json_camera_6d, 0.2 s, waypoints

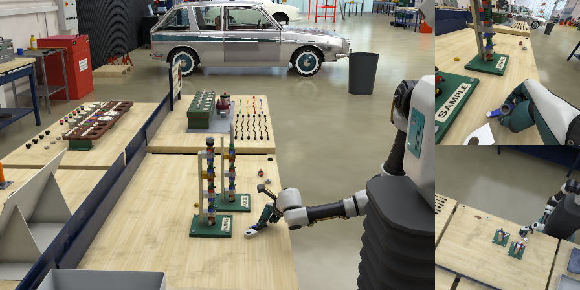R 160 300 1687, -48 79 38, 19 -32 93, 11, tips 15 27 124, 16 61 125, 6 44 72, -9 41 64, -21 39 58. Base. Camera 1587, -1 -95 -32
{"arm": {"position": [0.160, 0.300, 1.687], "rotation": [-0.858, -0.514, -0.004, 0.191, -0.325, 0.926], "gripper": 0.011, "thumb": [0.015, 0.027, 0.124], "index": [0.016, 0.061, 0.125], "middle": [0.006, 0.044, 0.072], "ring": [-0.009, 0.041, 0.064], "little": [-0.021, 0.039, 0.058]}, "base": [0.000, 0.000, 0.000]}

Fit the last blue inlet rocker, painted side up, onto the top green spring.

{"arm": {"position": [0.159, 0.297, 1.686], "rotation": [-0.858, -0.514, -0.004, 0.191, -0.325, 0.926], "gripper": 0.000, "thumb": [0.015, 0.035, 0.123], "index": [0.016, 0.056, 0.124], "middle": [0.006, 0.044, 0.069], "ring": [-0.009, 0.041, 0.061], "little": [-0.020, 0.039, 0.055]}, "base": [0.000, 0.000, 0.000]}
